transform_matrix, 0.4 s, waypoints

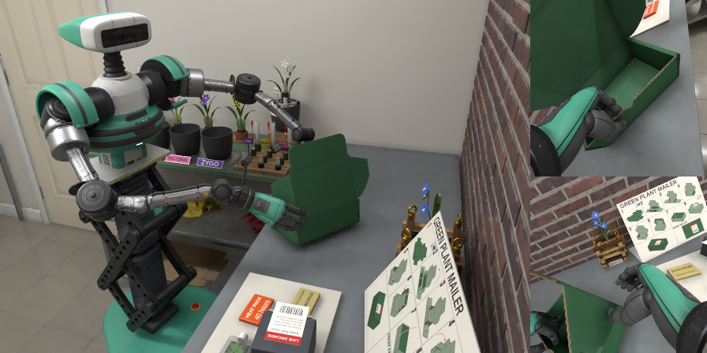R 649 31 992, 22 80 -56, 96 -26 1, 48, tips 12 17 124, 21 80 125, 4 80 126, -12 81 121, -28 83 109. L 592 248 907, 1 -1 -100, -77 64 -2, 0, tips 16 -39 123, 21 -52 124, 5 -48 124, -12 -45 121, -28 -88 110. Base. Camera 1187 -906 1650, -50 74 -45, 84 54 -4
right matrix: 0.137 0.965 0.224 0.649 0.541 -0.262 0.799 0.031 0.830 0.012 -0.558 0.992; gripper: 0.048; thumb: 0.012 0.017 0.124; index: 0.021 0.080 0.125; middle: 0.004 0.080 0.126; ring: -0.012 0.081 0.121; little: -0.028 0.083 0.109
left matrix: -0.644 -0.765 0.013 0.592 -0.765 0.644 -0.011 0.248 0.000 -0.017 -1.000 0.907; gripper: 0.000; thumb: 0.016 -0.039 0.123; index: 0.021 -0.052 0.124; middle: 0.005 -0.048 0.124; ring: -0.012 -0.045 0.121; little: -0.028 -0.088 0.110
base: 0.000 0.000 0.000

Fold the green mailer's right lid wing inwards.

right matrix: 0.235 0.901 0.364 0.668 0.508 -0.433 0.744 0.080 0.829 0.010 -0.560 1.019; gripper: 0.055; thumb: 0.017 0.011 0.125; middle: 0.004 0.081 0.126
left matrix: -0.645 -0.764 0.009 0.593 -0.764 0.645 -0.014 0.246 0.005 -0.016 -1.000 0.903; thumb: 0.016 -0.074 0.103; index: 0.020 -0.033 0.113; middle: 0.005 -0.036 0.117; ring: -0.012 -0.043 0.119; little: -0.027 -0.088 0.110
